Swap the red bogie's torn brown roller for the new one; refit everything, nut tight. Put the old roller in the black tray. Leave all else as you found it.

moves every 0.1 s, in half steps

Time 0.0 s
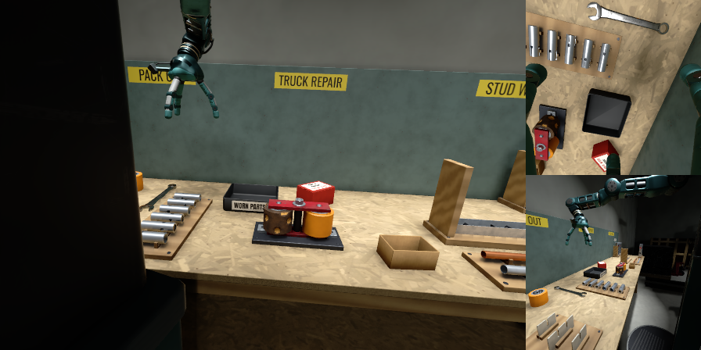C516 R445511449500600500538500593148t500416653i573542653m427542653e462433404

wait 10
Rt500506500i495497500m505497500
Rt500512500i490494500m510494500
Rt500511500i490494500m510494500
Rt500508500i491495500m509495500
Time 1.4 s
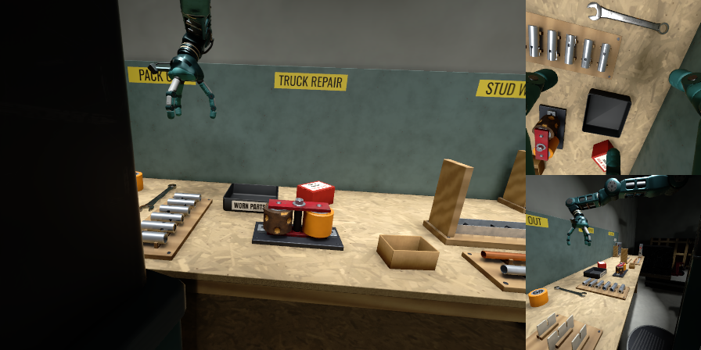C516 R445511449500600500538500593127t500428653i562536653m438536653e462433404

Rt500506500i491495500m509495500
Rt500505500i491495500m509495500
Rt500506500i491495500m509495500
Rt500507500i491495500m509495500 B500500499
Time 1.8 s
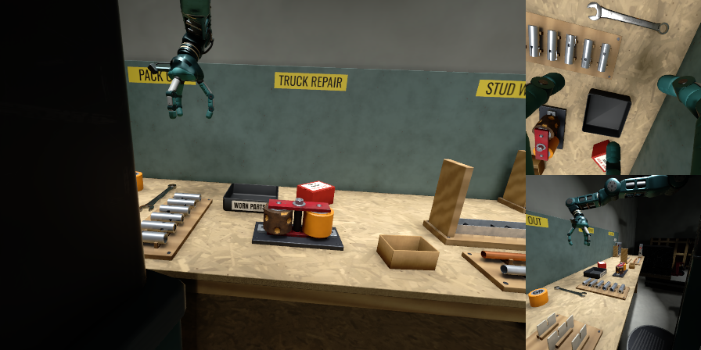C516 R445511449500600500538500593105t500435653i551530653m449530653e462433404

Rt500508500i490494500m510494500 B500500494
Rt500508500i490494500m510494500 B500500486
Rt500508500i490494498m510494498 B500500476
R503500500t500508499i490494492m510494492 B500500468
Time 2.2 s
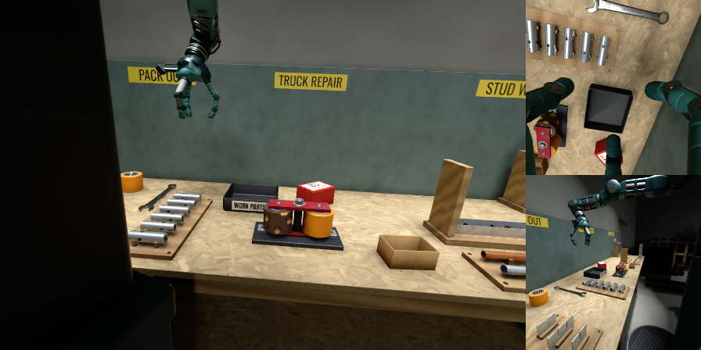C516 R452511450500600500542500591079t500446653i539522652m461522652e466433404

Rt500508500i490494488m510494488 B500500461
R504500499t500510498i490494486m510494486 B500500455
Rt500512492i496498493m504498493 B500500448
Rt500512489i497498496m503498496 B500500442
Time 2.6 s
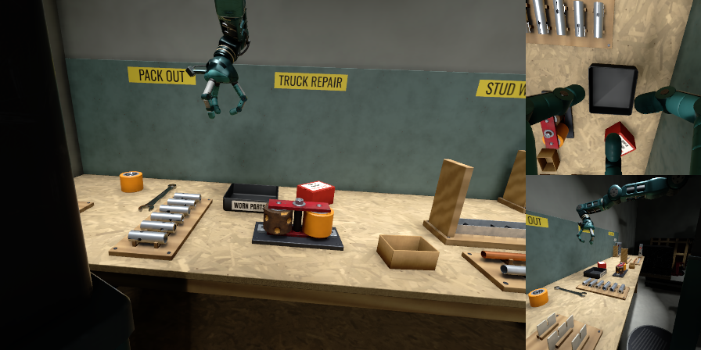C516 R473511451500600500554500584053t500460647i528516638m472516638e479433403

Rt500512487 B500500436
Rt500511496i493496496m507496496 B500500431
R503500500t500497502i500500499m500500499 B500500426
Rt500498499i501500500m499500500 B500500422
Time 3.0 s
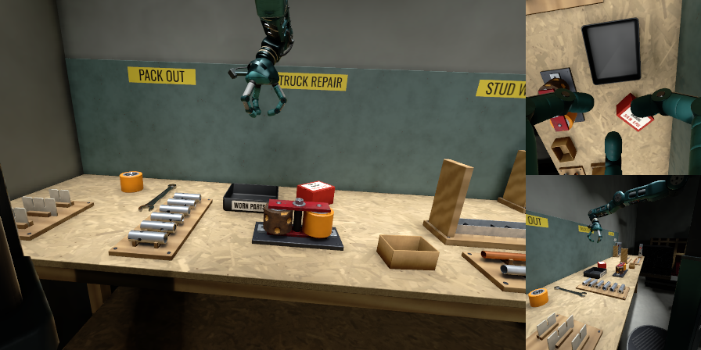C516 R505511447500600500571500571044t500467642i525514635m475514635e500433399

Rt500500495 B500500419
Rt500507496i491495496m509495496 B500500417
Rt500499500i500500501m500500501 B500500416
Rt500501498i497499499m502499499 B500500415
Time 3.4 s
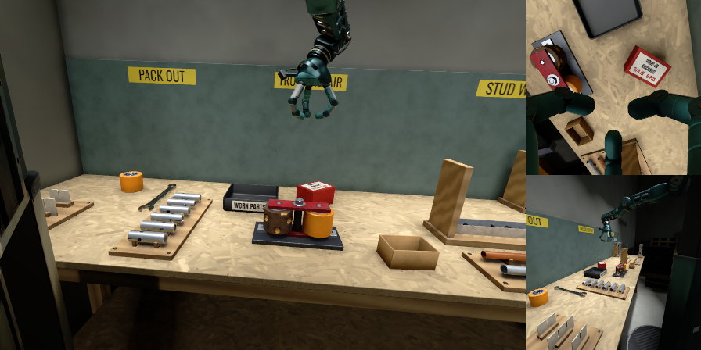C516 R539511434500600500586500551039t500469638i523513635m477513635e523434389

Rt500499499i504503502m495503502 B500500414
Rm497502501 B500500415
B500500417
B500500419
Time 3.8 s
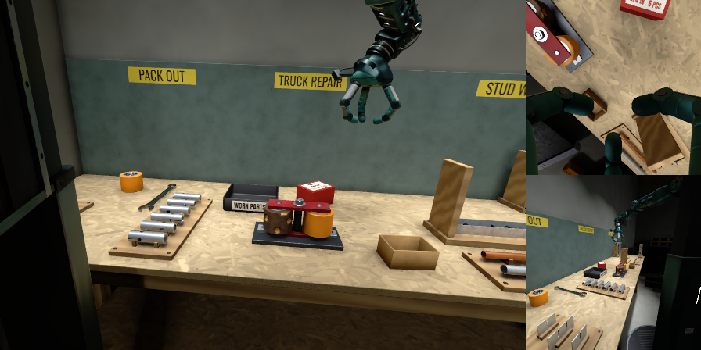C516 R570511412500600500596500529043t500469637i526515636m474515636e543434373

B500500422
B500500426
B500500431
B500500436
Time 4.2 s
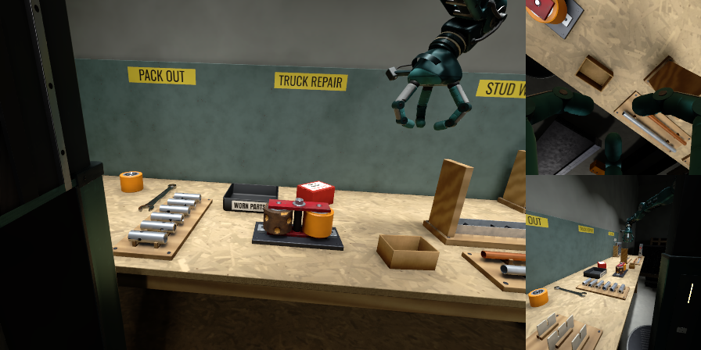C516 R589511391500600500600500510044t500469637i526515636m474515636e557434355

B500500442
R498498501 B500500448
B500500454
B500500461
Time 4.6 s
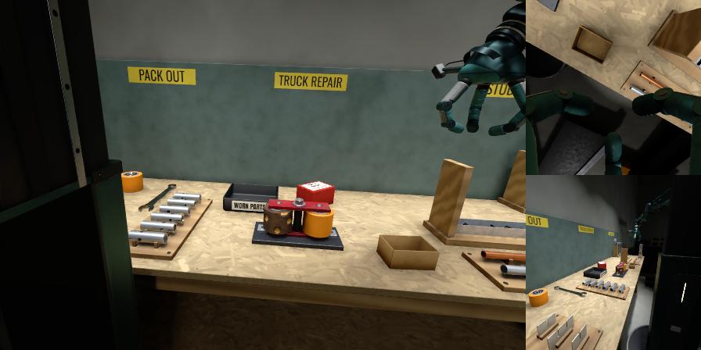C516 R603511369500600500600500492044t500469637i526515636m474515636e564433340

B500500469
R500500503 B500500477
B500500486
R498500504 B500500494
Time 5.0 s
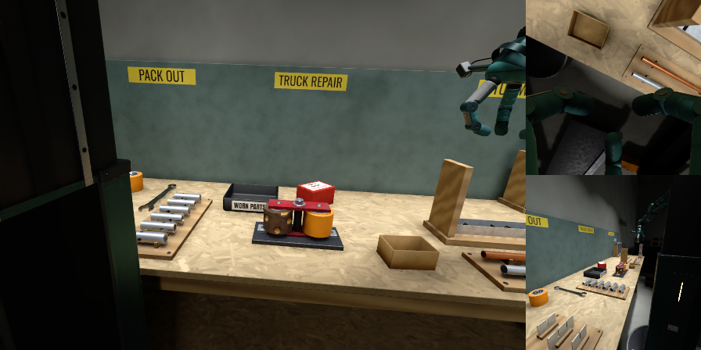C516 R607511361500600500599500486044t500469637i526515636m474515636e567434333

B494500505
R498500501 B482500518
B467499534
R488494505 B455498547
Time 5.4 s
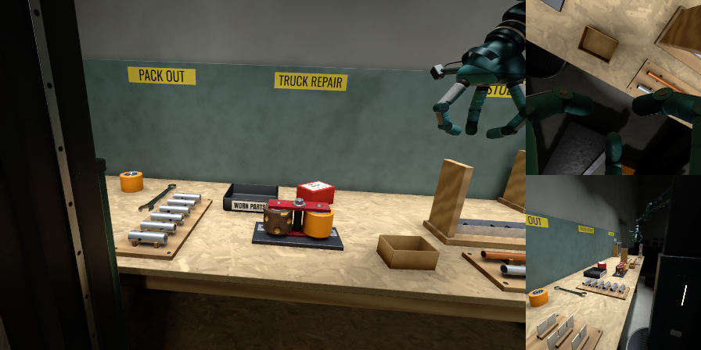C516 R595512370499600500600501493044t500469637i526515636m474515636e558433338

B445497557
R487496503499498498500 B440497561
R494498499 B439497561
B442497558
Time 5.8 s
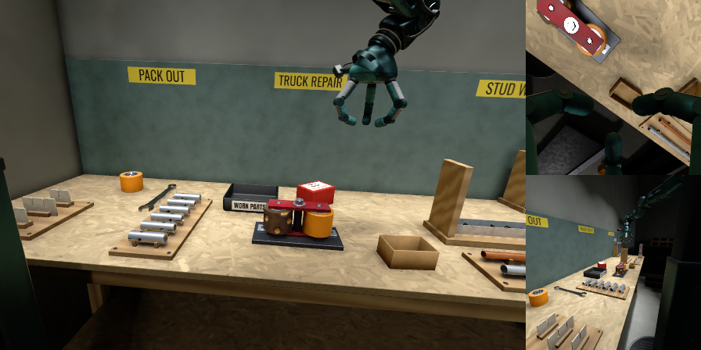C516 R552511394500600499599500512044t500469637i526515636m474515636e525434355

B449497551
B460498540
R507502499 B473499526
B488499511
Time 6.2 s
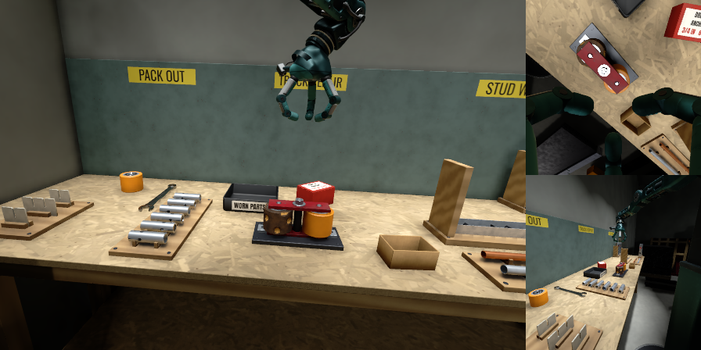C516 R527510403501600499598500522044t500469637i526515636m474515636e500435363

R513506497501502502500
R513504497
hold
hold
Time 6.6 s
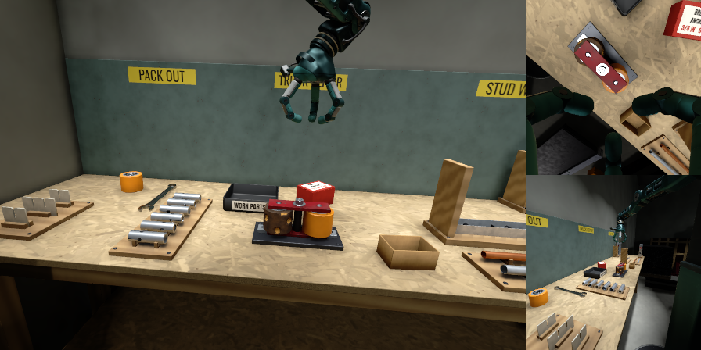C516 R529511403500600500598500521044t500469637i526515636m474515636e500433363

hold
hold
hold
hold
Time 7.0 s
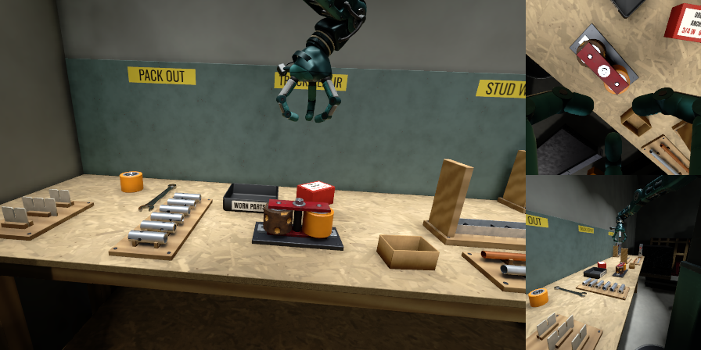C516 R527511403500600500598500521044t500469637i526515636m474515636e500433363

hold
hold
B500500500
R500502500499504498500
